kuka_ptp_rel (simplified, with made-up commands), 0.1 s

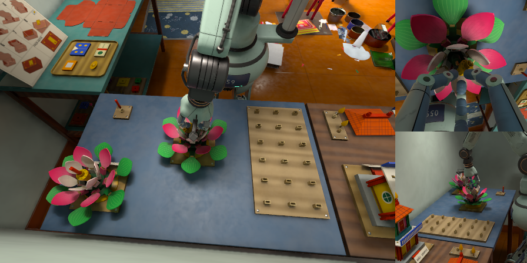R joints 14 22 118 -15 39 120, 361 -148 147, -14 -17 -98, -51 -83 21, 12, tips 0 -14 146, 12 7 147, -12 7 146. Torso joints 280. Base. Camera 687 -99 652, -50 -5 -86, -7 100 -1

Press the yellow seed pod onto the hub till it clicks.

PTP_REL {A1 -0.80, A2 0.25, A3 0.28, A4 -2.42, A5 -0.03, A6 -0.17}
